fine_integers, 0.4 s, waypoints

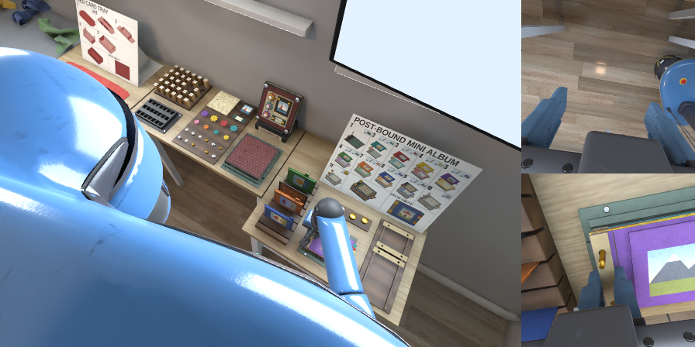R 388 5 46, -1 0 -100, 1 -100 0, 17. L 258 698 200, 0 0 -100, 0 -100 0, 94. Base. Camera 85 35 938, 40 25 -88, 54 -84 0
38770,491,4614,-31387,-220,121,1678,25775,69778,20020,31414,2,-4,9400,0,0,0

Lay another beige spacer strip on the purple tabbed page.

38803,524,4706,-31385,-221,116,3178,25785,69787,20012,31414,1,-3,9400,8,1,1
